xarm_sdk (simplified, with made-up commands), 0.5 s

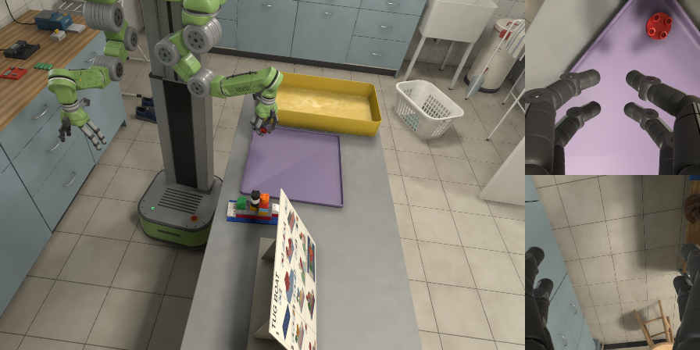R 427 -167 107, 0 0 -100, 0 100 0, 126, tips 18 -74 147, 18 74 147, -18 74 147, -18 -74 147. L 103 464 82, -3 -4 -100, -75 66 -1, 24, tips 18 20 147, 18 -20 147, -18 -20 147, -18 21 146. Base. Camera 1300 673 1044, -69 -11 -71, -24 97 8
right.set_servo_cartesian([427.2, -167.1, 107.1, -180.0, -0.1, 180.0])
right.set_gripper_position(850)
right.move_thumb(18.4, -73.8, 146.7)
right.move_index(18.4, 73.6, 146.7)
right.move_middle(-18.4, 73.6, 146.7)
right.move_ring(-18.4, -73.6, 146.7)
left.set_servo_cartesian([102.7, 464.2, 81.7, -179.6, -3.0, -131.3])
left.set_gripper_position(162)
left.move_thumb(18.5, 20.2, 146.7)
left.move_index(18.4, -19.9, 146.6)
left.move_middle(-18.4, -19.9, 146.6)
left.move_ring(-18.4, 20.5, 146.3)
base.move(0.0, 0.0, 0.0)

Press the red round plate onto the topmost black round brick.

right.set_servo_cartesian([427.2, -166.8, 107.0, -179.9, -0.1, 180.0])
left.set_servo_cartesian([8.7, 443.1, 59.8, -179.9, -16.0, -144.2])
left.set_gripper_position(163)
left.move_thumb(18.4, 20.0, 146.4)
left.move_index(18.4, -20.2, 146.7)
left.move_middle(-18.4, -20.2, 146.7)
left.move_ring(-18.4, 20.9, 146.4)
base.move(0.2, 0.1, 0.0)
